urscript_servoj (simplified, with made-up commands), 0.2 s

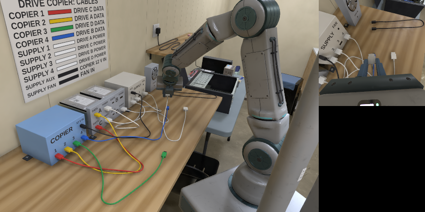R joints -19 15 -5 118 -49 29 82, 574 39 97, 50 -28 -82, -47 -88 1, 22. Torso joints 580. Base. Camera -248 565 548, 76 -45 -47, -48 -88 6
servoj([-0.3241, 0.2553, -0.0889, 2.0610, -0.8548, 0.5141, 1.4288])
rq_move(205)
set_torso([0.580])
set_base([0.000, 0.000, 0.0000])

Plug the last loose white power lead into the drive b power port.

servoj([-0.3073, 0.2425, -0.0518, 2.0754, -0.8526, 0.4338, 1.3136])
rq_move(255)
